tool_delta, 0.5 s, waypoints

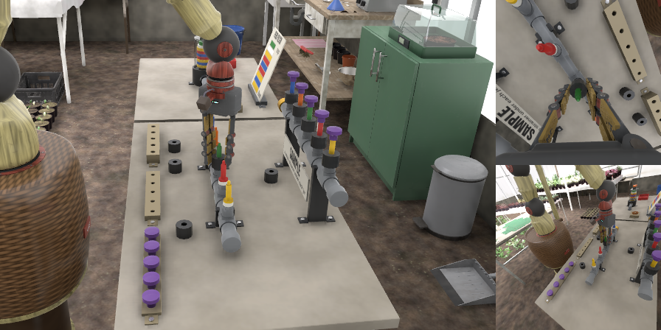R -48 589 1179, 0 100 0, -93 0 38, 35. Camera 697, 2 46 89, 100 -4 0

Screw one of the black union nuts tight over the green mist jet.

R500500501500500625490
